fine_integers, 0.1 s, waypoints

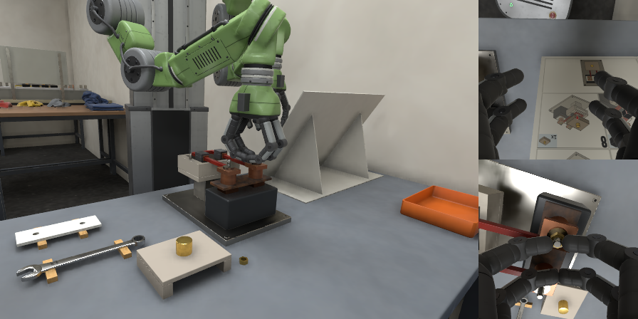R 467 23 123, 0 0 -100, 87 50 0, 8, tips 18 -12 130, 18 12 131, -18 6 129, -18 -7 129. L 249 190 168, 0 -1 -100, -20 98 0, 72, tips 18 44 146, 18 -44 147, -18 -44 147, -18 44 147. Base. Camera 948 -262 271, -86 45 -25, 46 89 5
46659,2288,12306,15689,27203,47,756,1807,-1199,13020,1842,1156,13084,-1842,646,12861,-1842,-668,12864,24934,19014,16767,3151,-31230,79,7223,1842,4436,14611,1842,-4387,14666,-1842,-4387,14665,-1842,4388,14665,0,0,0

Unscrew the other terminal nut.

47302,3050,12066,8118,30351,38,0,1811,-882,12917,1842,343,12755,-1842,454,12781,-1842,-278,12758,24946,19016,16773,3011,-31254,65,7252,1842,4380,14657,1842,-4399,14640,-1842,-4399,14640,-1842,4400,14639,67,-21,-6
